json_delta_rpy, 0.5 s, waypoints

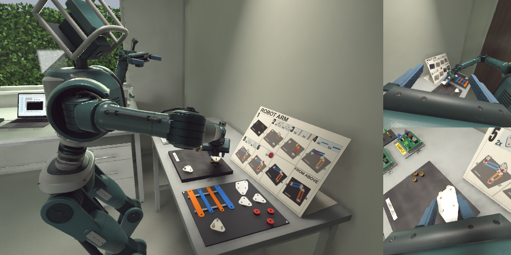R 538 -80 70, 31 56 -76, 88 -47 1, 46. L 305 278 453, 59 -81 -7, -81 -58 -12, 110. Base. Camera 170 -864 523, 28 89 -36, 96 -29 2

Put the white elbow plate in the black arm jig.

{"right": {"position": {"x": 2.0, "y": 9.4, "z": -4.6}, "rotation": {"roll": 0.0, "pitch": -0.1, "yaw": 0.0}, "grip": 0.33}, "left": {"position": {"x": -0.2, "y": -0.1, "z": 0.1}}, "base": {"forward": 0.0, "left": -0.1, "turn_left": 0.0}}
